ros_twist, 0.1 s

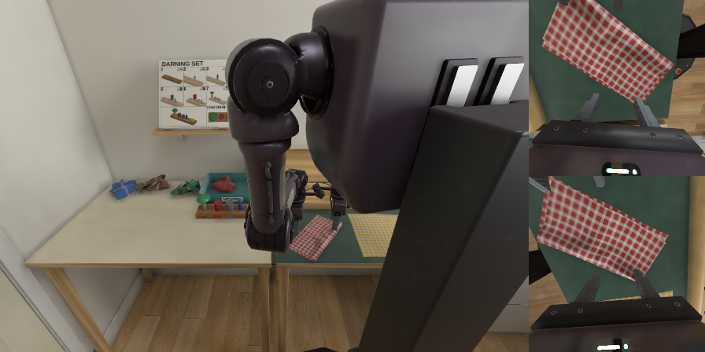R 401 -111 859, 1 3 -100, 94 -34 0, 62. L 407 40 859, -2 -6 -100, -94 34 0, 62. Base. Camera -291 289 1482, 86 -16 -48, -19 -98 -2

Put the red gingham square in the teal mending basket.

right_twist: {linear: {x: -0.072, y: 0.032, z: 0.003}, angular: {x: 0.06, y: -0.01, z: -0.63}}
right_gripper: {position: 0.062}
left_twist: {linear: {x: 0.055, y: -0.051, z: 0.002}, angular: {x: -0.13, y: 0.08, z: -0.63}}
left_gripper: {position: 0.062}
cmd_vel: {linear: {x: 0.000, y: 0.000}, angular: {z: 0.00}}
